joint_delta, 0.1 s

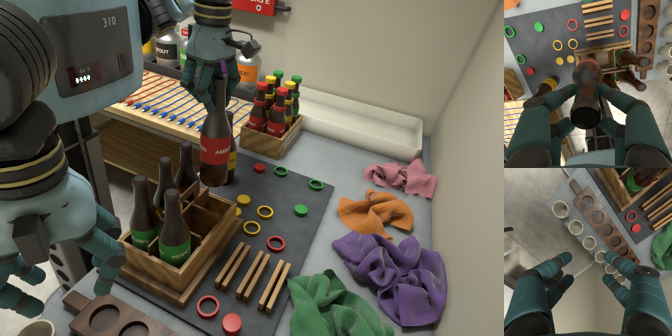R joints 103 75 -86 108 98 -104 -16, 429 -351 310, 0 0 -100, 64 77 0, 43, tips 19 -29 131, 19 30 131, -19 30 131, -19 -29 131. L joints 128 21 -102 103 -54 85 -23, 374 13 362, -1 0 -100, -18 -98 0, 23, tips 19 18 130, 19 -21 131, -19 -5 126, -19 6 126. Torso joints 743. Base. Camera 651 -456 608, -28 76 -59, 90 42 11

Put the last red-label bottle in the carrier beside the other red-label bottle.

R499500500500500501500499i500500500m500499500r500499500 L496492483505494483501485t500481492i500530486m500514493r500486493 B500500500
